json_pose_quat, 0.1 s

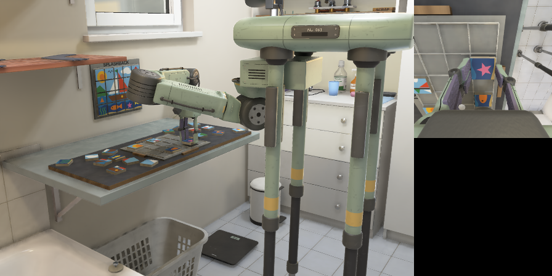R 547 -133 55, 0 0 -100, -98 18 0, 46. Base. Camera -276 1239 490, 46 -85 -26, -88 -47 -2
{"arm": {"position": [0.547, -0.133, 0.055], "rotation": [0.000, -0.642, 0.766, -0.001], "gripper": 0.046}, "base": [0.000, 0.000, 0.000]}

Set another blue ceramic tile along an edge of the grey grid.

{"arm": {"position": [0.547, -0.133, 0.048], "rotation": [0.001, -0.641, 0.767, -0.001], "gripper": 0.039}}
